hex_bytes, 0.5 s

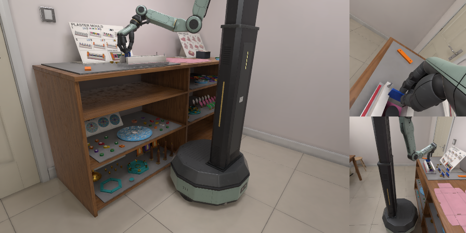R -302 59 1342, -1 100 -2, -80 -2 -61, 0, tips 20 46 149, 31 64 151, 8 66 150, -14 52 67. Base. Camera 1045, 1 35 94, 100 -2 0

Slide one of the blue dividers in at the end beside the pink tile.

8078108148008037A7FFF800800800800800800800800800800800800800800800
